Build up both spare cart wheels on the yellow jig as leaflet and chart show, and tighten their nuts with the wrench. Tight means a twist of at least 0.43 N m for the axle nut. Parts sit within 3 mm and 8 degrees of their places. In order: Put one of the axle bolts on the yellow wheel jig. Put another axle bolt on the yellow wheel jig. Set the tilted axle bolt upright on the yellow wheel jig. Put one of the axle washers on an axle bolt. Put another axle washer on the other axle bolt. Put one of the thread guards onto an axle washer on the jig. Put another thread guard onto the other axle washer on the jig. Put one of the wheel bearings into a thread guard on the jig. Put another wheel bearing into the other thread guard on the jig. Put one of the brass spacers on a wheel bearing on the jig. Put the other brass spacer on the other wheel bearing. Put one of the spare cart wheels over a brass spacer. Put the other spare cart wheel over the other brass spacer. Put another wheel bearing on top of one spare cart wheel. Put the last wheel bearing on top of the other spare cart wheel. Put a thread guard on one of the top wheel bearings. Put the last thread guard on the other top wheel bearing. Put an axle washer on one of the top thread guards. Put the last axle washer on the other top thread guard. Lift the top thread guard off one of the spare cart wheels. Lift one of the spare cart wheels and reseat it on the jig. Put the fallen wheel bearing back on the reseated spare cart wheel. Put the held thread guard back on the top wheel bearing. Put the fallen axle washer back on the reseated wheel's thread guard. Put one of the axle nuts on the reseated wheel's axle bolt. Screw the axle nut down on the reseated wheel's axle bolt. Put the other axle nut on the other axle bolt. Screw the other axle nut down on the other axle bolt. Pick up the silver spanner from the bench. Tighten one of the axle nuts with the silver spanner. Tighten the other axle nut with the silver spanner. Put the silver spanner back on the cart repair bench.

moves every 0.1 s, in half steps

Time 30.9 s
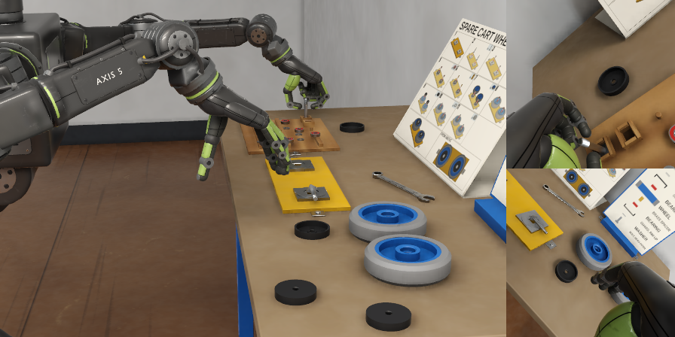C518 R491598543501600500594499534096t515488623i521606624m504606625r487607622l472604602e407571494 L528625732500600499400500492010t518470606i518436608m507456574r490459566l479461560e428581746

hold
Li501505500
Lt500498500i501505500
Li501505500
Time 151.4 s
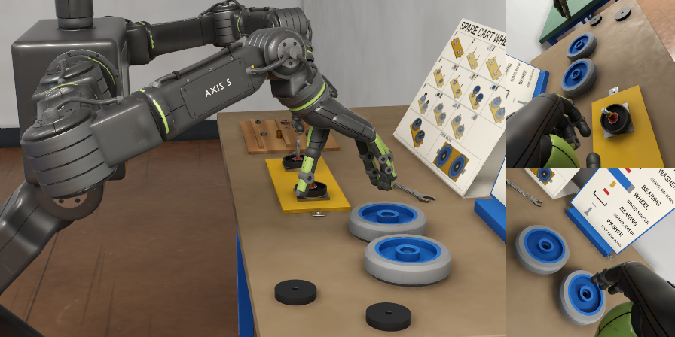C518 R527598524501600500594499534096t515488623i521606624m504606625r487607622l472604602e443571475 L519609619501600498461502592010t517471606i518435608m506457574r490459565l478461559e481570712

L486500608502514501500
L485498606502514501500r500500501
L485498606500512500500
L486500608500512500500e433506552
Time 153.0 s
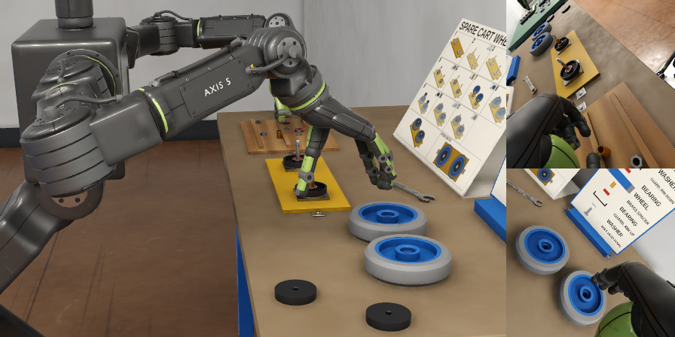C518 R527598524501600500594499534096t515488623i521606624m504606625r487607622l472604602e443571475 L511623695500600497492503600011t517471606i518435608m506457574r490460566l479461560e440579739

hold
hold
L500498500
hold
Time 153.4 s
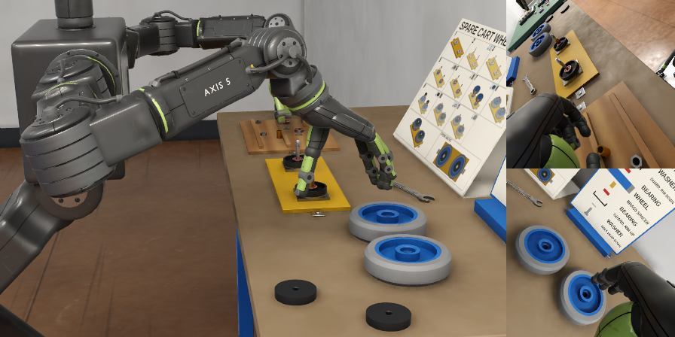C518 R527598524501600500594499534096t515488623i521606624m504606625r487607622l472604602e443571475 L511623695500600498492502600011t517471606i518435608m506457574r490460566l479461560e440579739

L500510500
L498530499
L498540499
L497534500
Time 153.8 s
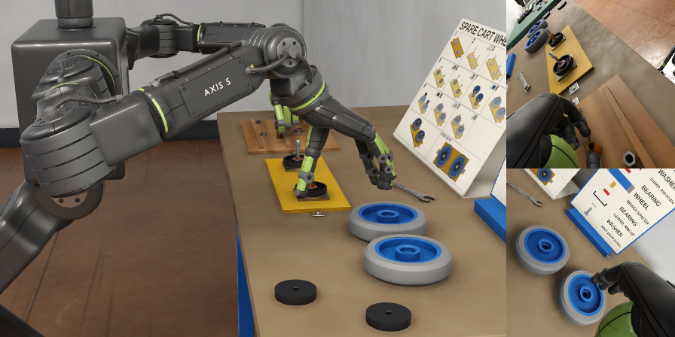C518 R527598524501600500594499534096t515488623i521606624m504606625r487607622l472604602e443571475 L511630695500600498492502600011t517471606i518435608m506457574r490460566l479461560e440580739

L499520502
L498508499
L498500499e503494500
Le503494500
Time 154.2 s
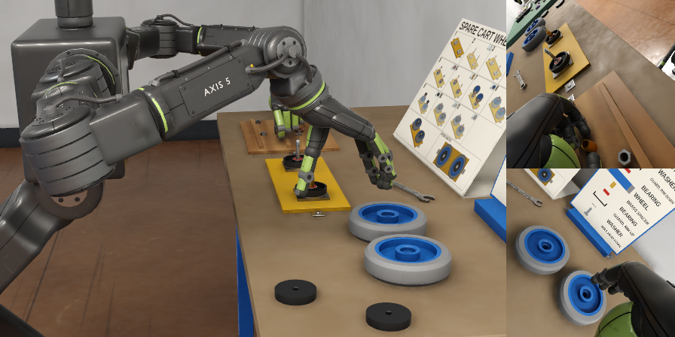C518 R527598524501600500594499534096t515488623i521606624m504606625r487607622l472604602e443571475 L511631695500600498492502600010t517471606i518435608m506457574r490460566l479461560e440580739

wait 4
L498500499
hold
L500498500
L500498500
hold
Lt500495500i500505500
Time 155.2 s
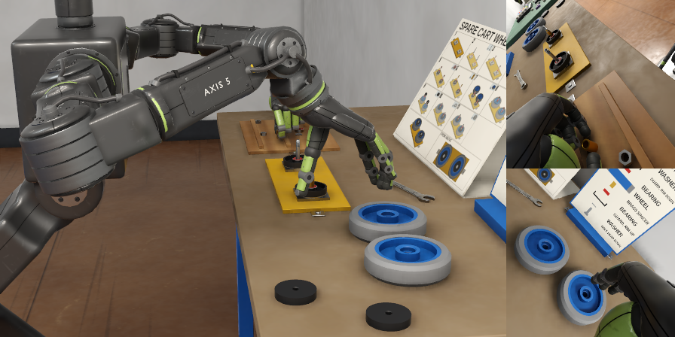C518 R527598524501600500594499534096t515488623i521606624m504606625r487607622l472604602e443571475 L511632695500600498492502600010t517471606i518435608m506457574r490460566l479461560e440580739

hold
Li501505500
Li501505500
Lt500499500i501505500
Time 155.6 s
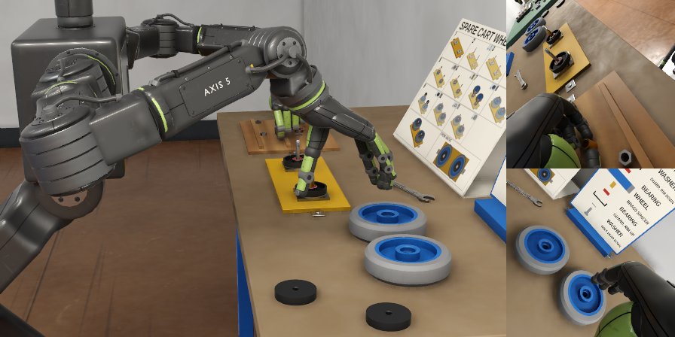C518 R527598524501600500594499534096t515488623i521606624m504606625r487607622l472604602e443571475 L511632695500600498492502600003t518466607i519441608m506457574r490460566l479461560e440580739

Lt500498500i500503500
Lt500500499i500502499r500500499
Lt500496497i500504497m500500497r500500497l500500497
Lt501493496i502507496
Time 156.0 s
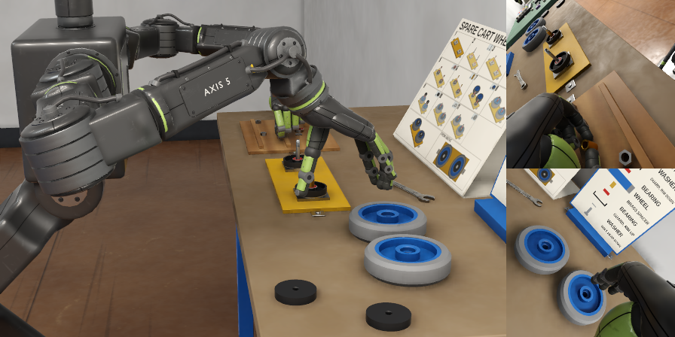C518 R527598524501600500594499534096t515488623i521606624m504606625r487607622l472604602e443571475 L511632695500600498492502600001t518466606i519443607m507457572r490460564l479461558e440580739

Li501506496m500500497r500500497
Lt501492496i501508496m500500497r500500497l501500498
L500492500t500495498i500506498m500500497r500500497l501499498
L500488500t500497499i501504499m500500497r500500497l501499498
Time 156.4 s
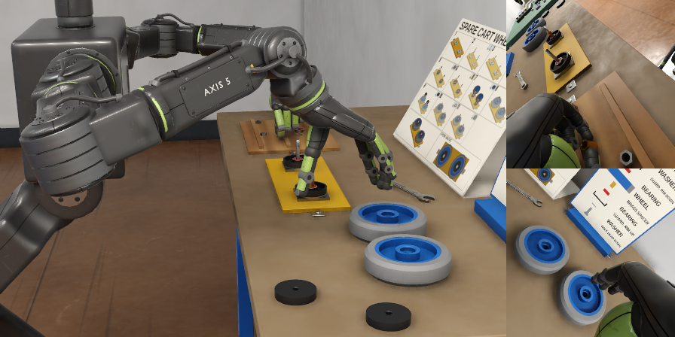C518 R527598524501600500594499534096t515488623i521606624m504606625r487607622l472604602e443571475 L511631695500600498492502600001t518466606i518443608m507457568r490460561l479460555e440580739

L498484499i501504498m500500497r500500497l500500498
L497484500m500500497l500500498
L499490502m500500497r499499498l500500498
hold
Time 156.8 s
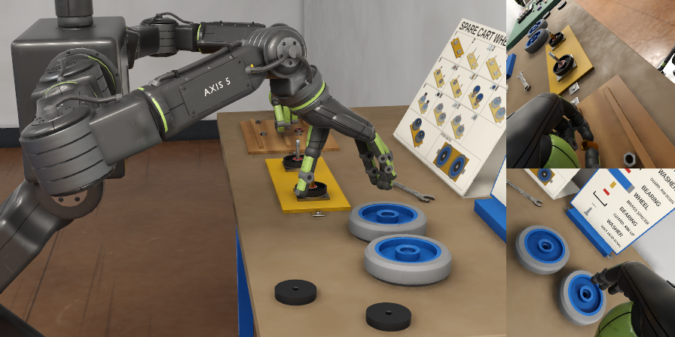C518 R527598524501600500594499534096t515488623i521606624m504606625r487607622l472604602e443571475 L511629695500600498492502600001t518466606i519443608m507456564r490459558l479460553e440579739

Lm500499499l500499499
hold
L498494499r500498499l500499499
L500470497
L500442493
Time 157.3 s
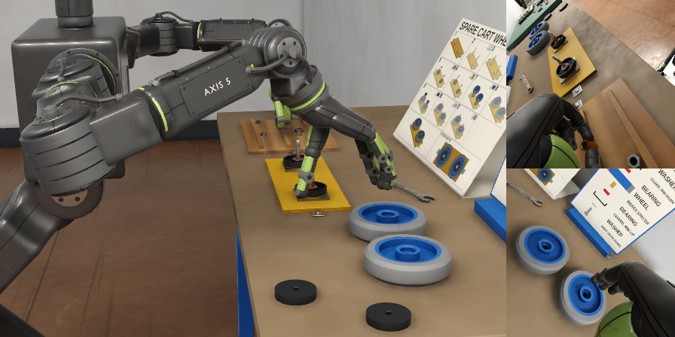C518 R527598524501600500594499534096t515488623i521606624m504606625r487607622l472604602e443571475 L511624695500600498492502600001t518466606i519443608m507456564r490457557l478458552e440579739

L502426474
L506424452
L509442429e538484489
L511464413e544484485
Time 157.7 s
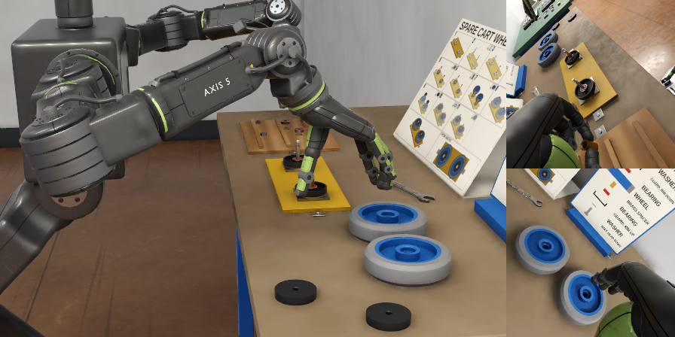C518 R526598524501600500594499534096t515488623i521606624m504606625r487607622l472604602e443571475 L513611682500600498492502600001t518466606i519443608m507456564r490457557l478458551e445576737

L511482403
L512494401
L512500401
L512500401
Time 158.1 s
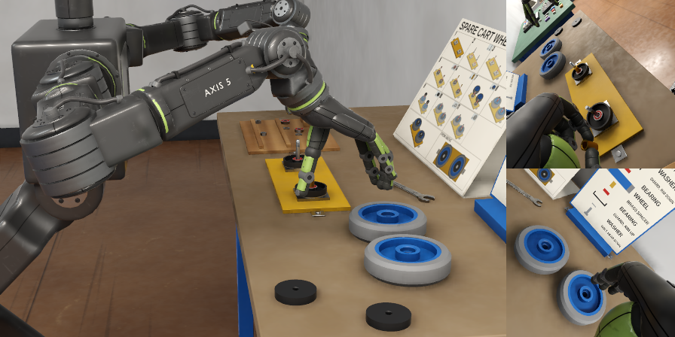C518 R527598524501600500594499534096t515488623i521606624m504606625r487607622l472604602e443572475 L515610660500600498492502600001t518466606i519443608m507456564r490457557l478458551e457575732

L511498403
L511498406e556492462
L507506428
L505514454t501496498i501505497
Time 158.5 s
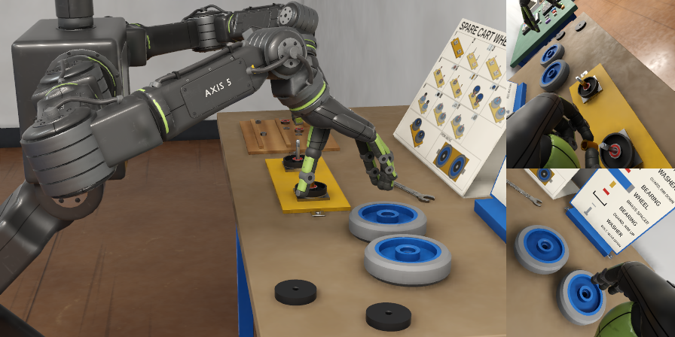C518 R527598523501600500594499534096t515488623i521606624m504606625r487607622l472604602e443571475 L518611642500600498492502600001t518466606i519443608m507456564r490457557l478458551e469574724

L501510478t501497499i501504498m500500499
hold
L498498503i500504498
hold
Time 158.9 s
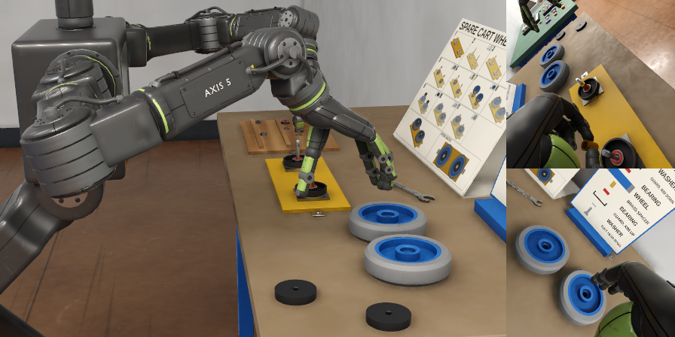C518 R527598524501600500594499534096t515488623i521606624m504606625r487607622l472604602e443571475 L518612641500600498492502600002t518466606i519443608m507456563r490457557l478458551e471575723

hold
hold
hold
L498498503
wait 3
L496516502
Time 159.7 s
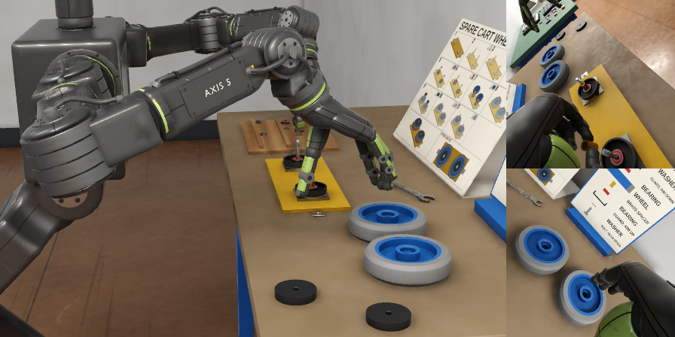C518 R527598524501600500594499534096t515488623i521606624m504606625r487607622l472604602e443571475 L518612641500600498492502600002t518466606i518443608m507456563r490457557l478458551e471575723

L494532501
L496532502
L499524502
L499530502
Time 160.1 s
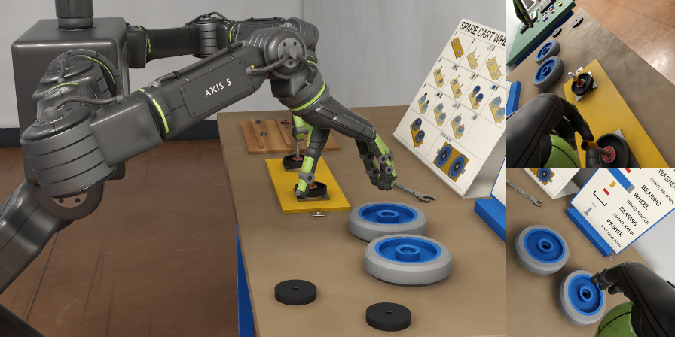C518 R527598524501600500594499534096t515488623i521606624m504606625r487607622l472604602e443571475 L518618641500600498492502600002t518466606i518443608m507456563r490457557l478458551e470578723

L497536500
L497536500
L497532500
L499518502
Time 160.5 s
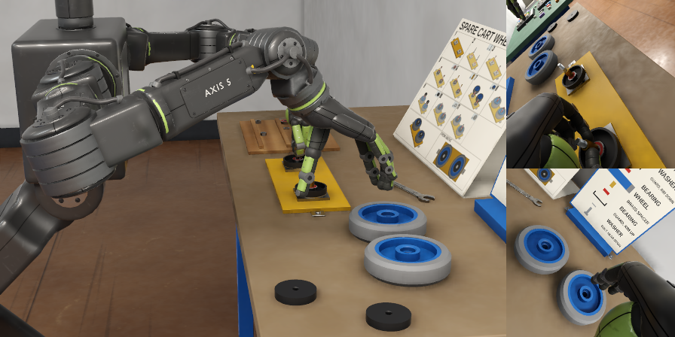C518 R527598524501600500594499534096t515488623i521606624m504606625r487607622l472604602e443571475 L518626640500600498492502600002t518466606i518443608m507456563r490457557l478458551e470582723

Lt500496498i501505497
Lt500495498
Lt500494497i501506496r500500499
Lm500499500
